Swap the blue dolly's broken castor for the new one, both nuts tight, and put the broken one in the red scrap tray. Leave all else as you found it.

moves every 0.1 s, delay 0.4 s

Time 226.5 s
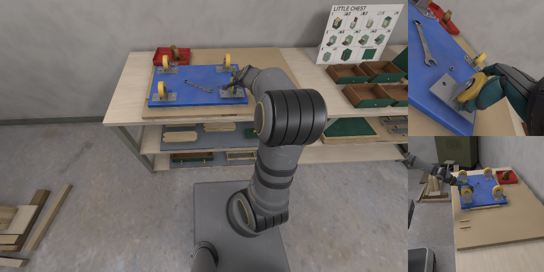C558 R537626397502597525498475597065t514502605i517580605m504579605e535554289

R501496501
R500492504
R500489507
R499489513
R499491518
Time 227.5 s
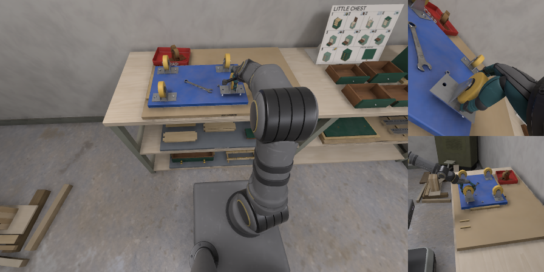C558 R536623402502597525498475597065t512501604i518579605m504579605e533555291

hold
hold
hold
hold
hold
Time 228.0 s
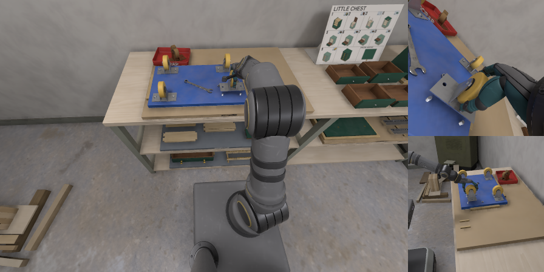C558 R536622405502597525498475597065t513501604i518579605m504579605e531557295

hold
R501499495
R501499490499501499500
R500500483498501499500
R500502479498501499500
R500505482498501499500
R501507488
R500508494
R501506498
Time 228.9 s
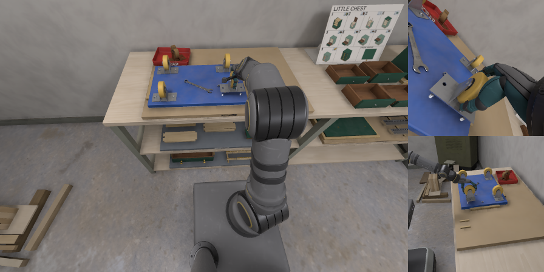C558 R536622402503597524498476597065t513501604i518579605m504579605e531556292

hold
R501501500
hold
hold
Rt503532497m501490500
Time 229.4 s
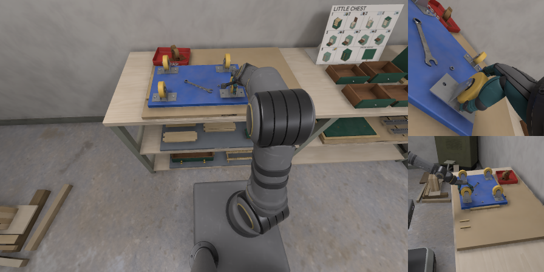C558 R536625397504597523499477597065t513501604i518579605m504579605e531554289

hold
hold
R500501500
R500503500
R500505500
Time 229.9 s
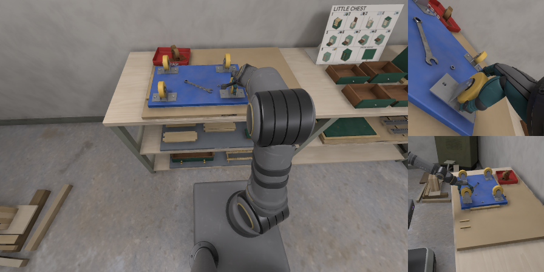C558 R537626397504597523499477597065t513501604i518579605m504579605e531554289

R500506500
hold
R500506500
hold
hold
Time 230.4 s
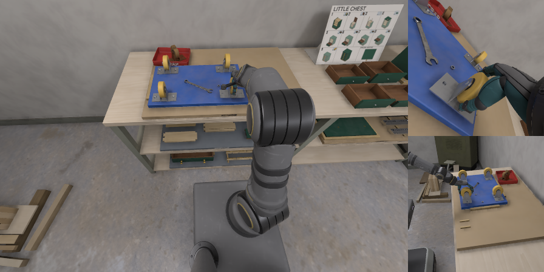C558 R536626397504597523499477597065t514501604i518579605m504579605e531554290

R500503501
R500501501
R500497501
R501492501
R500489504
R500487508
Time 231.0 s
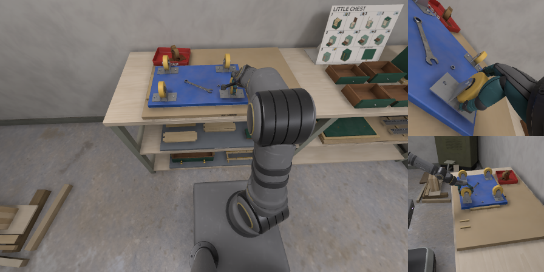C558 R536626397504597523499477597065t514501604i517579605m504579605e532554290

R500490514t501533496
R500492518
R500494518
R500495514
R500497508
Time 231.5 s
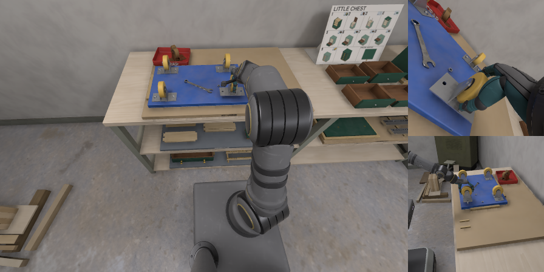C558 R536624398504597523499477597065t514501604i517579605m504578605e531554290

hold
hold
hold
hold
R501498500t500532496
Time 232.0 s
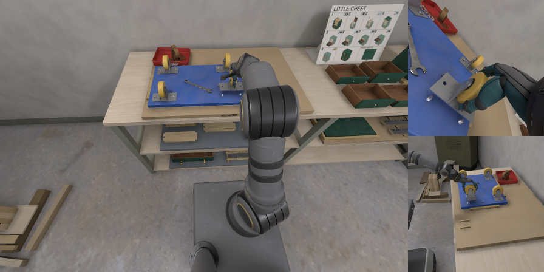C558 R536622405504597522499478597065t514501604i517579605m504578605e529557294

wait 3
R501500497
R501502493
R501504488
R501505484500499500500
R501506484501499499500
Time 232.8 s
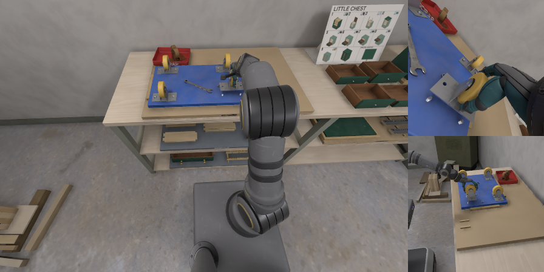C558 R536621405504597523499477597065t513501604i517579605m504579605e529557295

R502507486
R501506491
R502505496
R501503499
hold
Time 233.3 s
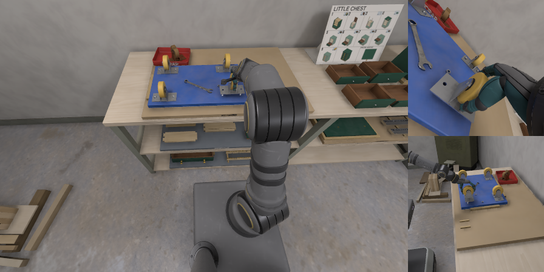C558 R536623400504597523498477597065t513501604i517579605m504579605e531555291

hold
Rt502532497
hold
hold
hold
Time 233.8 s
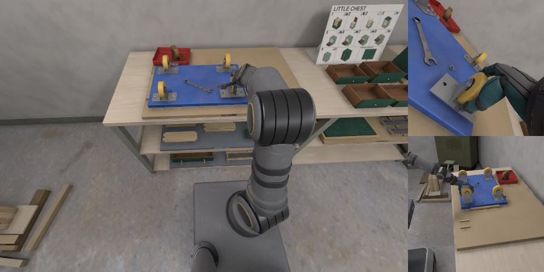C558 R537626398504597524498476597065t513501604i517579605m504579605e532554290

R500499500
hold
R499499500
R499499500t503533496
hold
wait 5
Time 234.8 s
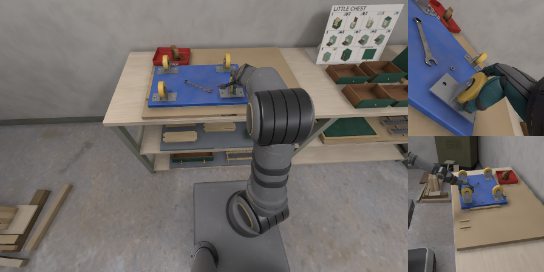C558 R536626398505597524498477597065t513501604i517579605m504578606e531555290

R501499500
R501500500
R501501500
R501502500
R501502500
hold
R501501500
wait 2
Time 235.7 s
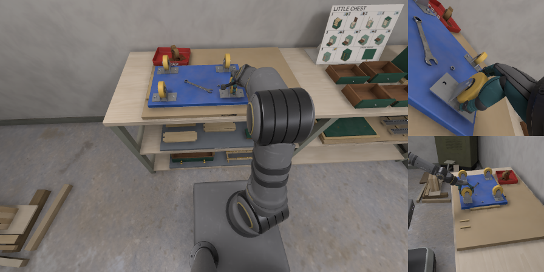C558 R536627398504597524498476597065t514501604i517579605m504578606e531555290

hold
R500499500
R500500500
R500501500
R501503499
R501504499
R501504500
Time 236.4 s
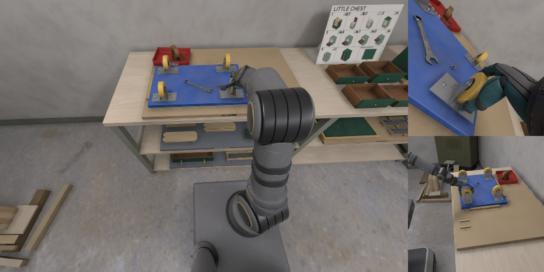C558 R536627398505597524498477597065t514501604i517579605m504578606e532555291

R500503500
hold
hold
R500501500t501525499i499481500m501493499
Rt500508501i500494501m500498500
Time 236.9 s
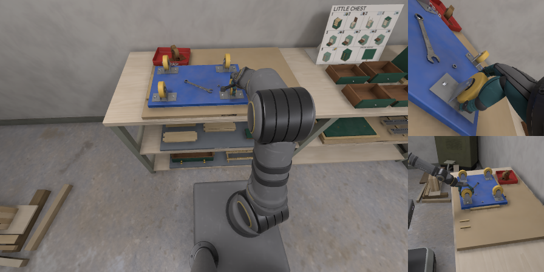C558 R536629398504597524498477597065t514501604i517579605m504578606e532555291

Rt500499500i500501500m500501500
Rt500499500i500501500m500501500
Rt500499500i500501500m500502500
Rt500498500i500502500m500502500
Rt500494500i500505500m501506500
R501500500t500491499i500508499m501510500
Ri500506500m500507500
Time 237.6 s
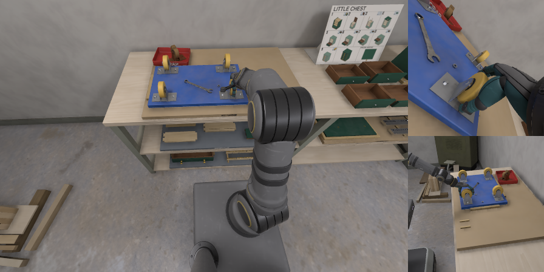C558 R536630398504597524498476597069t513499604i518581605m503580605e532555291

hold
hold
hold
Rt499500500
hold
